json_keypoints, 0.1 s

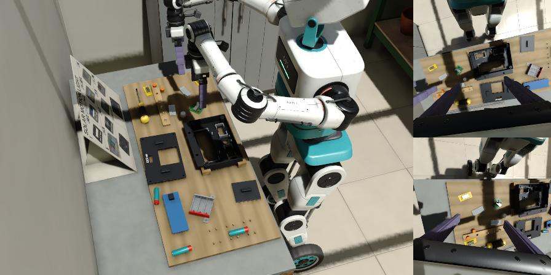R 456 -311 1007, -3 32 -95, 15 94 31, 128. L 439 -36 1118, 0 0 -100, 0 100 0, 128. Base. Camera 665 1165 2312, -13 -63 -76, -98 20 0
{"right": {"points": [459.1, -349.2, 1120.7, 444.5, -380.4, 984.0, 467.4, -241.6, 1030.0]}, "left": {"points": [439.1, -36.2, 1238.0, 439.0, 37.8, 1118.0, 439.3, -110.2, 1118.0]}, "base": [0.0, 0.0, 0.000]}

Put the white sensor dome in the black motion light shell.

{"right": {"points": [483.6, -327.9, 1114.9, 471.1, -371.1, 981.2, 488.8, -228.1, 1015.3]}, "left": {"points": [438.9, -36.0, 1238.2, 438.9, 38.0, 1118.2, 439.1, -110.0, 1118.2]}, "base": [-0.2, 0.0, -0.001]}
